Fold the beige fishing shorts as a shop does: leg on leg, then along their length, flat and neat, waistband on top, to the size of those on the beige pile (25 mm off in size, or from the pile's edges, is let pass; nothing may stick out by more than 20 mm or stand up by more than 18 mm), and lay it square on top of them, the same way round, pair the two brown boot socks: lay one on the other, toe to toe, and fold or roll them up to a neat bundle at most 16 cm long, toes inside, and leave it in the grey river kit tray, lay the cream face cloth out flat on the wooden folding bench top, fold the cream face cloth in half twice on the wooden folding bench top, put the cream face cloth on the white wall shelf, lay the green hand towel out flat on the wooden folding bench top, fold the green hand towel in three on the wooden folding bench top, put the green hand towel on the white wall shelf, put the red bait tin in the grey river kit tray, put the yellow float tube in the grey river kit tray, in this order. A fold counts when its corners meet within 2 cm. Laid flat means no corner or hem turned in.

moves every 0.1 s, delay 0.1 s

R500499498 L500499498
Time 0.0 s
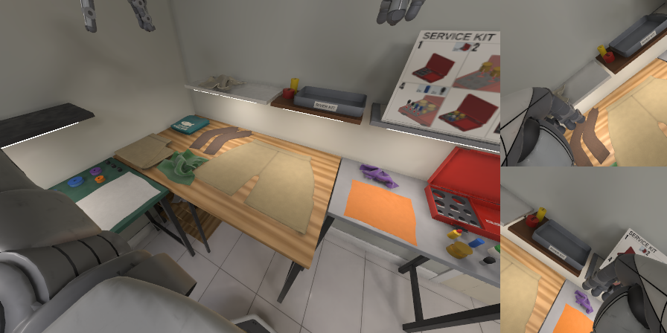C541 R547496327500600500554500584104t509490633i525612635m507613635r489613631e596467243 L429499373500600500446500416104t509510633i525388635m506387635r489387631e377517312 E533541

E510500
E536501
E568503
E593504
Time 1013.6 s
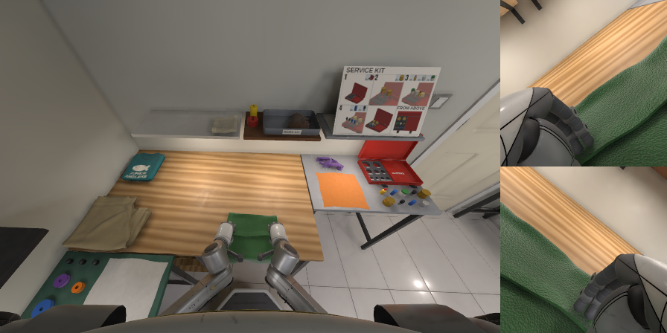C548 R527705323500599514501486599027t515530634i525573635m506572635r489573631e575644219 L477705323502599516492516402024t515469634i525429635m507429635r489428631e419643225 E500548

hold
Lt500498500i500502500m500501500r500503500
R500503499t500499500i500498500m500499500r500499500 Lt501489497i500506499m500504499r500506500
R500503498501500500500t501504500i500495500m500495500r500495500 L500502499501500500500t502475491i499514496m500508497r500506500
R500503496502500500500 L500502498502500500500t504464483i498521492m500512495r500504500
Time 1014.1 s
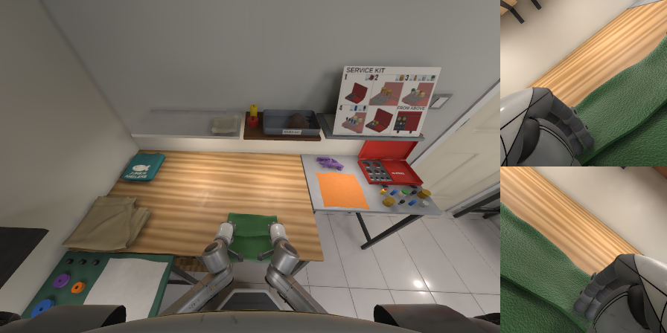C548 R527705323500599514501486599027t515530634i525572635m506572635r489573631e576644219 L477705323502599515492515402020t516466633i525431635m506430635r489431631e419643225 E500548

R500503496503500500500i500495500m500495500r500495500 L499501497503500500500t503468484i498519492m499511496r500503500
R500503496504500500500t500503500r500497500 L499500496t502474487i497518493m499510497
R500503496504500500500t501514496i499491497m500496498r500495500 L499501496502500500500t501479489i497517493r500503500
R500503496503500500500t503529488i498483493m500491496r500495500 L500501497503500500500t496521508i500494503m501492504r500498500
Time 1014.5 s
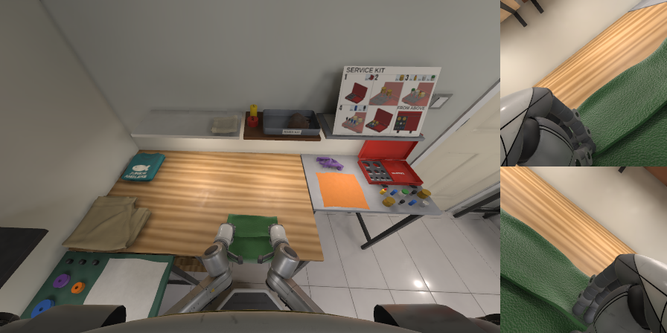C548 R527705321500598518501482598017t516534634i525567636m506567635r489567631e575643217 L476706323502598518492518402000t520444626i525440633m506441631r489436631e419643223 E500548

Rt504534484i497480492m500489496r500495500 Lm501489505
Rt502524488i498485494m500493497 Li500494502m501488505
Rt502520491i498486495m500494498 Lt498511503m501493503
R500501499t501516493i499488496r500498500 Lt498509502m500495502
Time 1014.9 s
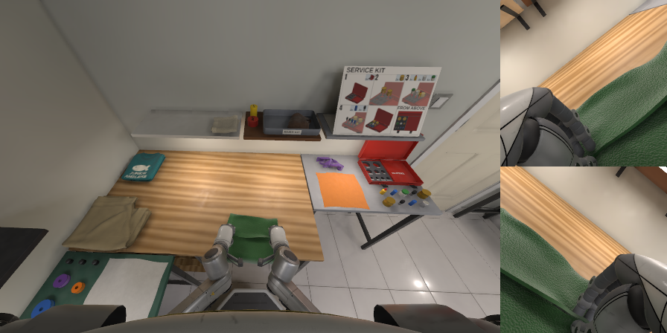C548 R527705321500598520501480598002t518545631i524562634m507563633r489562631e575643215 L477706322502598521492521403008t517459633i525435635m507434635r489434631e419643221 E500548

Rt500510497i499492498m500496500 Lt498509503
R500500500t500510496i499491497r500497500 L500500499t498510503m500498501
Rt500511496i499491497m499495499 L500500499m500499501
Rt501512496i499490497 Lt498510502m500501501
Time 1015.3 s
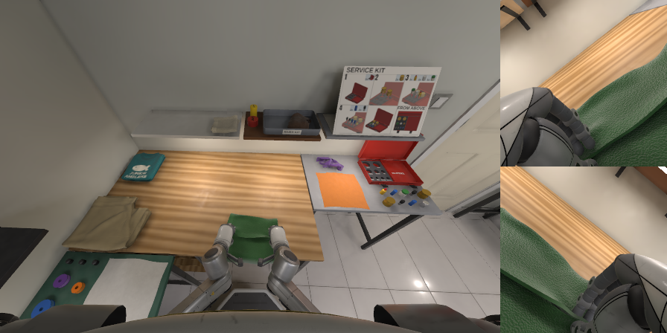C548 R527705321500598521501479598002t518544632i524562634m507562634r489560632e575643215 L477705322502598521492521403014t517462634i525433636m507431637r489434631e419643221 E500548

Rt501512496 Li500501500m500502500
Rt501513495r500499500 Li500502499
Rt500508497i499493498m500497499r500498500 Lt498509501m500502499
Rt500505499i500495499 Li500501500
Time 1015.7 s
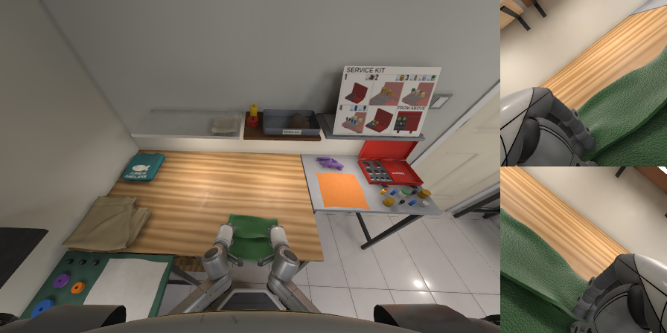C548 R527705321500598521501479598002t517543632i524561635m506562635r489559632e575643215 L477705322502598521492521403015t516464635i525434635m507432637r489434631e419643221 E500548

R500501499t500502500i500497499m500498500 Lm500502499
Rt499501500m500499500 Lm500501499
Rt500501500 Lt499508501i500499500m500500499r500499500
R500502500t499499500i500499500m501500500r500501500 L499503499t498512501i500495500m500496499r500495500
